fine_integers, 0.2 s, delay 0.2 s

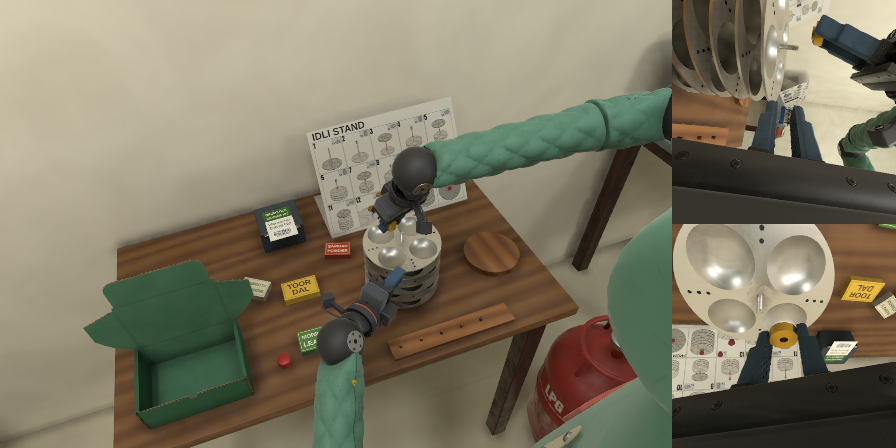R 706 -212 227, 36 2 -93, -5 100 0, 29. L 597 -146 193, 37 -91 -16, -9 -21 97, 16. Base. Camera 100 246 991, 63 -33 -71, -54 -83 -9
70627,-21198,22661,-733,27703,120,2855,59712,-14615,19348,17387,1998,4016,1574,0,0,0

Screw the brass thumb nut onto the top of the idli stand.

69110,-23589,21723,-46,27693,46,0,59701,-17166,16646,15530,3765,3781,1574,11,11,8
